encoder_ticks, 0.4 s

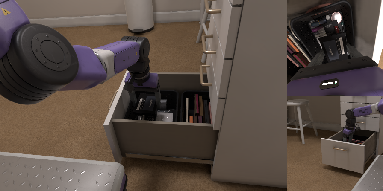R joints -72 -32 76 80 33 -64 -8, 638 -283 199, 18 -2 -98, 6 100 -1, 84. Torso joints 90. Camera 33 -432 731, 76 20 -62, 17 -98 -11
1226,1684,2913,2957,2429,1321,1953,84,90

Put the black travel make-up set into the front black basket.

1215,1690,2910,2922,2439,1348,1928,79,90
